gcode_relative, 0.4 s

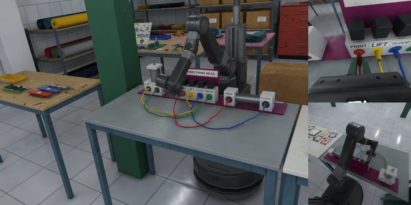R 403 -173 59, -76 0 -65, 0 100 1, 14. Base. Camera 1736 579 684, -75 -53 -40, -54 83 -11

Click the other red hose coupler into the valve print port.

G91 G1 X-14.0 Y0.1 Z-0.8 A-0.2 B0.4 C-0.1 S0.0
